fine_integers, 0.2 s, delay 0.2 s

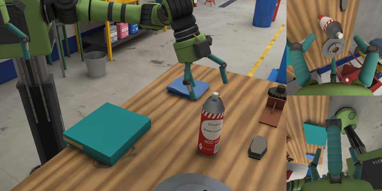R 408 68 321, 0 0 -100, 0 -100 0, 102. L 481 567 219, 30 28 -91, 28 89 37, 102. Camera 1039 291 566, -84 16 -52, 20 98 -2
40752,6750,32118,-31410,-17,-1,10194,48090,56738,21883,4829,28073,4897,10185

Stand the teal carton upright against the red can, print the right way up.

40749,6760,32125,-31406,-16,-8,10197,49278,52294,19639,6963,26237,9204,10200
